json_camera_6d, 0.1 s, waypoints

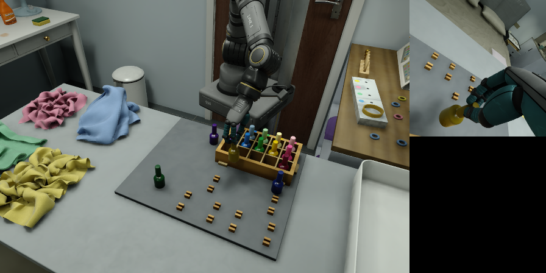R 83 6 784, -1 77 63, -71 44 -55, 6, tips 14 31 104, 20 47 104, 6 52 106. Base. Camera 1439, 1 -77 -64
{"arm": {"position": [0.083, 0.006, 0.784], "rotation": [0.707, 0.455, -0.541, -0.707, 0.442, -0.552], "gripper": 0.006, "thumb": [0.014, 0.031, 0.104], "index": [0.020, 0.047, 0.104], "middle": [0.006, 0.052, 0.106]}, "base": [0.000, 0.000, 0.000]}

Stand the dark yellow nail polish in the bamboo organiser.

{"arm": {"position": [0.149, 0.007, 0.797], "rotation": [0.708, 0.455, -0.540, -0.706, 0.441, -0.555], "gripper": 0.000, "thumb": [0.013, 0.043, 0.099], "index": [0.019, 0.044, 0.103], "middle": [0.005, 0.042, 0.102]}, "base": [0.001, 0.000, -0.001]}
